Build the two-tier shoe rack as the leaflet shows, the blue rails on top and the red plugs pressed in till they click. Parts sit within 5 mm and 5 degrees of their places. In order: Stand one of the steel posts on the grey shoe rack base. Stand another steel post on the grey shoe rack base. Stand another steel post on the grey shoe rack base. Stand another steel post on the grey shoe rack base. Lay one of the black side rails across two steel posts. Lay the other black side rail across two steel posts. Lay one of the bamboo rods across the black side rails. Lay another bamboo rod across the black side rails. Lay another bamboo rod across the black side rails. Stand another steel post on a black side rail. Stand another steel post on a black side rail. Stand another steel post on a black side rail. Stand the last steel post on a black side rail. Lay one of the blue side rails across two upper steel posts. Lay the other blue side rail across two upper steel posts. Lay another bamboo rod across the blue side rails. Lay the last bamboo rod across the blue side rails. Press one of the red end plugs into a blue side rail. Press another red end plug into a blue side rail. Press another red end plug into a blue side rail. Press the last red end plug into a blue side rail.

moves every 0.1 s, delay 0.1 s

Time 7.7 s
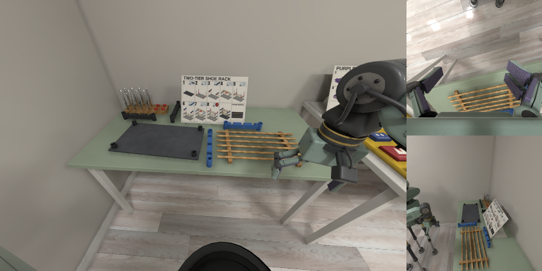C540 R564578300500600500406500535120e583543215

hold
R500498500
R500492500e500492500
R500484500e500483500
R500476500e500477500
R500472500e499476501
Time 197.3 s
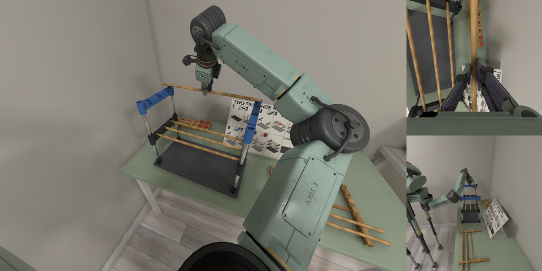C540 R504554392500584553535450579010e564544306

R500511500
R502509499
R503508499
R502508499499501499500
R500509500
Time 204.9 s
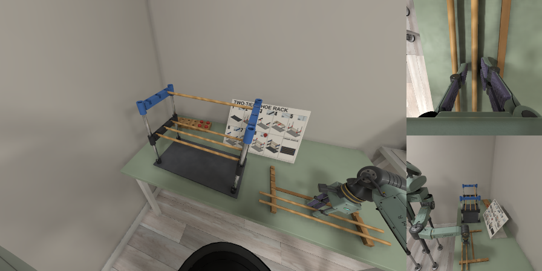C540 R618648310480598507535501594028e594586223

R500500500
R500500500500500500472
hold
hold
hold
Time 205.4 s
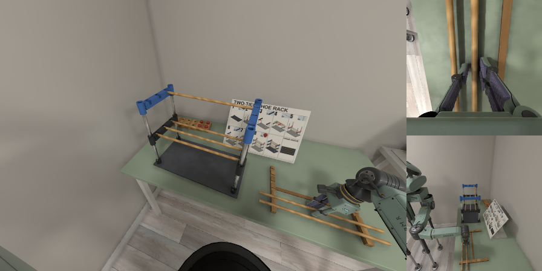C540 R618649310480598507535500594020e594587223

hold
hold
hold
hold
hold
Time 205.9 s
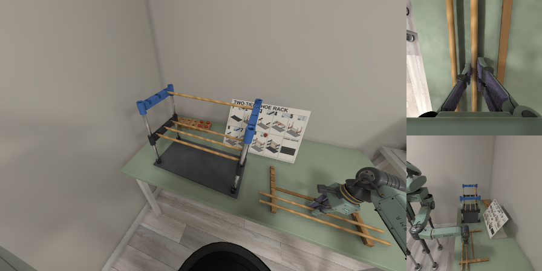C540 R618649310480598507535500594010e594587223

hold
R500486500501500499500
R500471500
R500455500502500499500
R500447500503500500500
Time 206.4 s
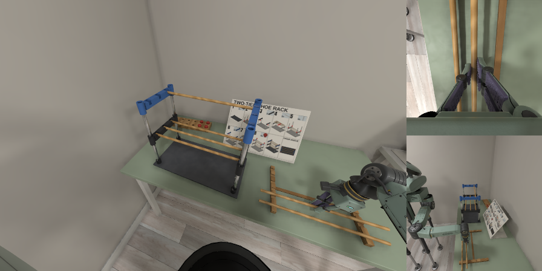C540 R618642310481598508535499594010e594584222

R501441500504500499500
R501441500504501499500
R500441501503501499500
R500442501503500499500
R500441501504500499500
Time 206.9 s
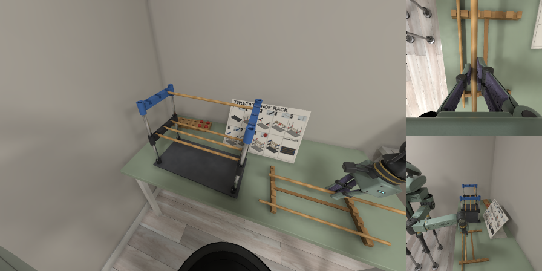C540 R618611310484598515536492593010e593571220

R501442500504500499500
R501443500503500499500
R500441501503501499500
R499443501503501499500
R497443502504500499500
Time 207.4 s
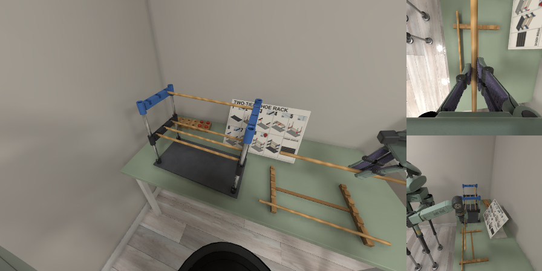C540 R618581310486597521537485592010e591557222

R490444506504500498500
R481449512503501498500
R470458518503501499500
R461467523504500499500
R454478526504500499500e499492510
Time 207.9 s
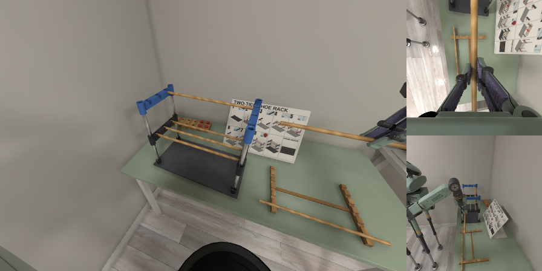C540 R611556315488596527537479591010e587544227

R452486527504500499500e502498513
R451490529504500499500e501497514
R450491529504500499500e502499519
R449491529504501499500e503500524
R449491529504501499500
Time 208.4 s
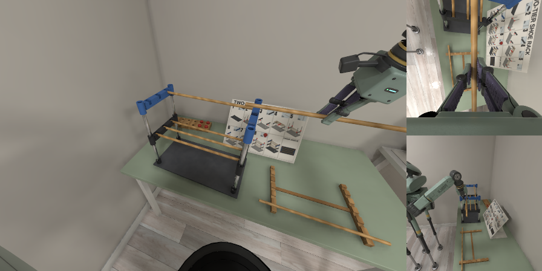C540 R583547331492594534536471589010e587540234

R450491529504500499500
R451491528504500499500
R449491529504500499500e497493533
R450492529504500499500e497496538
R450492529504500499500e496499544
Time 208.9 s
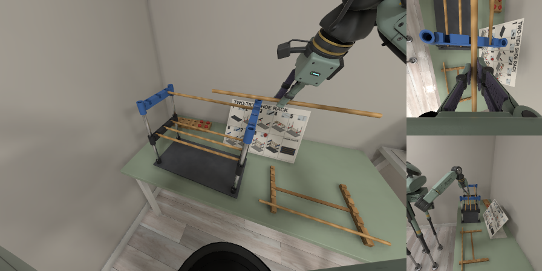C540 R557543346494592540536465586010e586536247

R450491528504500499500e491495543
R450493528504500499500e488497545
R449495529504501499500e486500549
R450501528504501499500e484501547
R449506527504500499500e482503546
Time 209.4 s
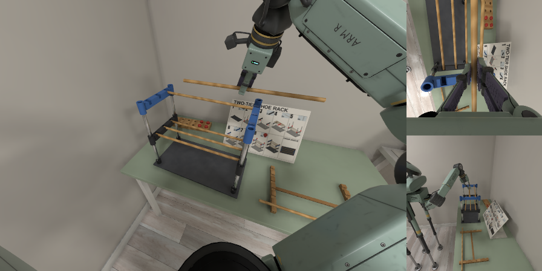C540 R531539361497589546536459583010e581534271

R450513525504500498500e482506543
R451518524504500498500e482506538
R454524523504500499500e482512538
R458525519504500499500e484513533
R469522514503500499500
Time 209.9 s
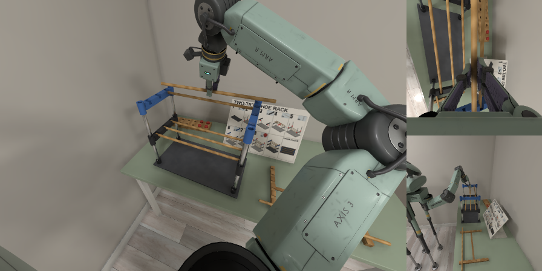C540 R506548374500586551536453581010e571537293

R478517509502500499500
R490508505
R497503502
R500500500
hold
R500500500
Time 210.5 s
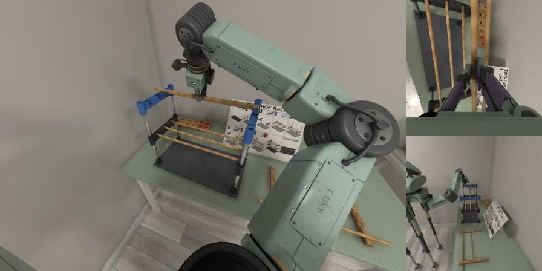C540 R498554377501585553535450579010e567539300

R498506501501499501500
R496511502502498503500
R497513501
R499511500
R501509499
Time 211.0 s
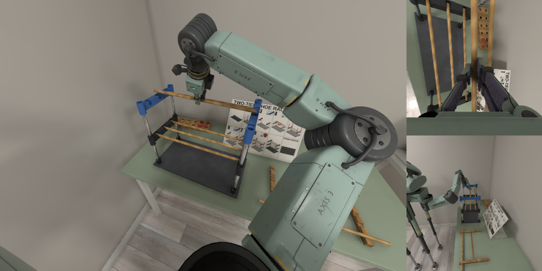C540 R496558378498584554535450579010e568542300

R503508499
R503508499499501499500
R501509500
R498509500499501498500
R498508501
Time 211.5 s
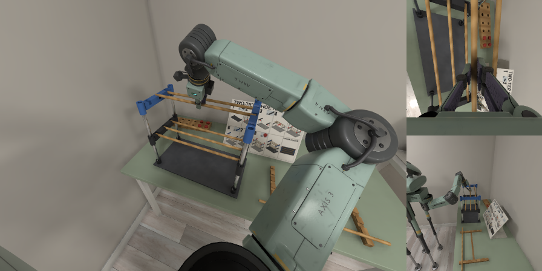C540 R497563377499584554535450579010e570543300

R499504500
R500502500
hold
hold
hold
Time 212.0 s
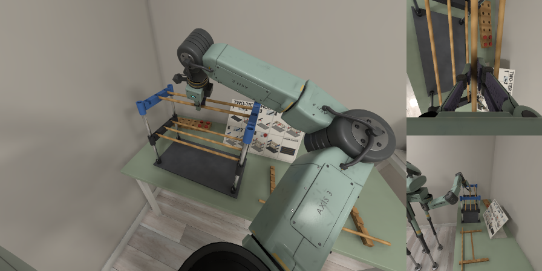C540 R497564377500584554535450579010e569544300

hold
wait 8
R500501500500500500530
hold
hold
hold
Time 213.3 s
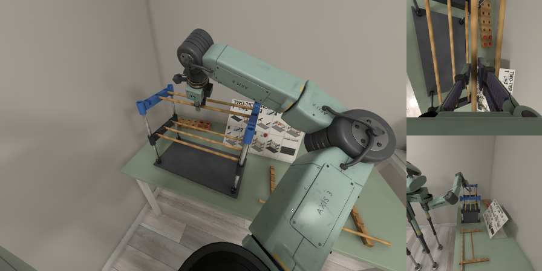C540 R497565377500584554535450579015e569544300

hold
hold
R500496500
R501485500
R507476496499500500500
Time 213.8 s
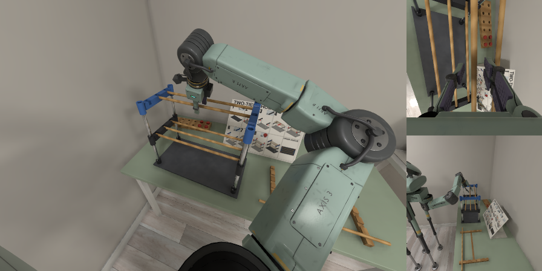C540 R497564377500584554535450579040e569543300

R520475486
R533479478498500500500e517500478
R539483474498501500500e521504475
R541485473497501500488e521505473
R540487473497500499500e520505472
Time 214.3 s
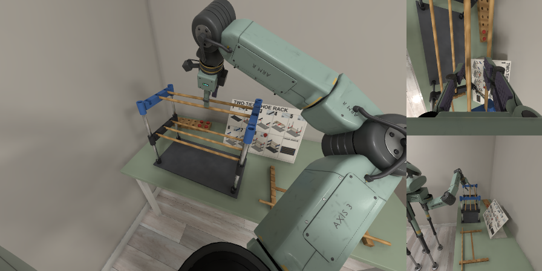C540 R509553370500586552536452580040e574542292

R541488473497500500500e519507472
R541489473497500500500e517507473
R543491472496501500500e516503467
R543494472496501500500e514497459
R542497473495501500500e512499461
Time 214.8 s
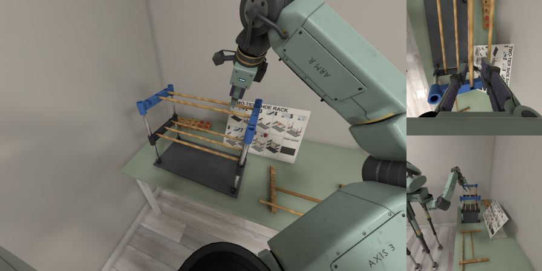C540 R530547355501588548536455582028e584545277

R543502472494500499500e510498457
R542508474494500500500e509502461
R541514475493501500500e508504463
R540520476493501500500e506505462
R538525477493500500500e504504461
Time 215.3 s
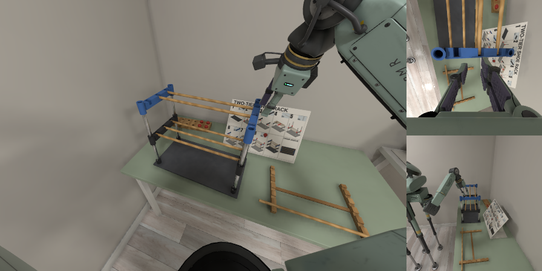C540 R551549342501592539536463586028e590546256

R536528478493500500500e503506462
R533531479494500500500e503510470
R533533480494500500500e503513472
R533534480494500500500e499506470
R531534481494500500500
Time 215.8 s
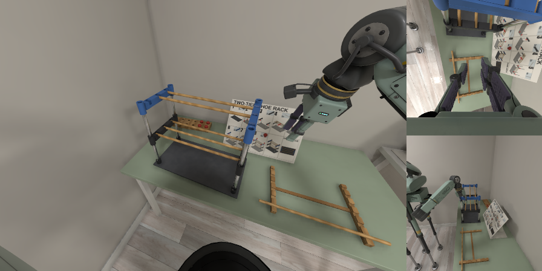C540 R570564330500596528536473589028e592550237

R530536481494500499500
R530536482495500500500e498508477
R530537481495500500500e495503476
R530536480495500500500
R529536481495500500500
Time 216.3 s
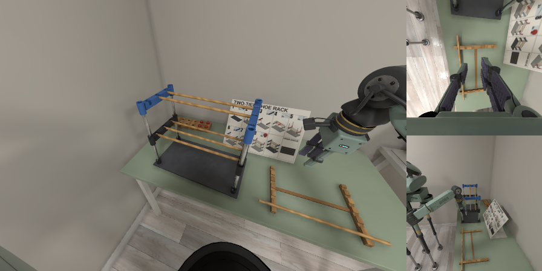C540 R586583320500598519536483591028e591555224

R528536482495500500500
R528537482495500499500
R528537482495500499500
R527537482494500500500
R526536482494499500500
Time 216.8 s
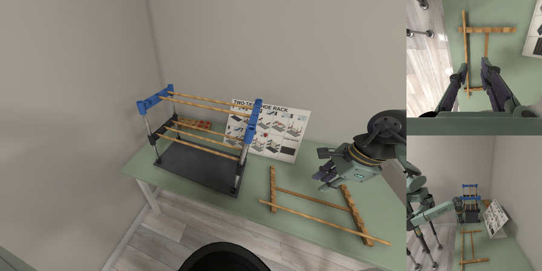C540 R601602310500600510536491593028e591564217

R527536482495499499500
R524533483496500499500
R519527486497500500500
R512520491497500500500
R506513496
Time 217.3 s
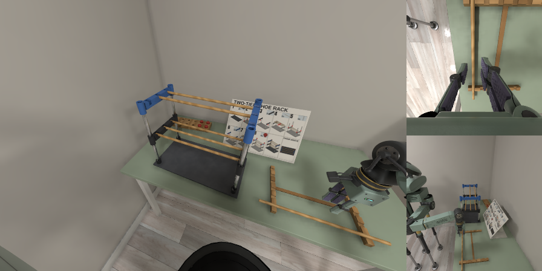C540 R613619302499600502535499594028e591571214

R501508500
R500505500
R500504500
hold
hold
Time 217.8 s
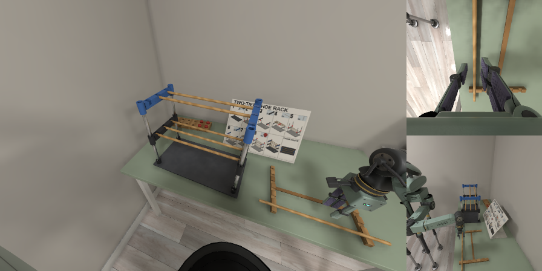C540 R615624300500600500535500593028e591573214

hold
R500511500
R500524501
R500537501
R500542500
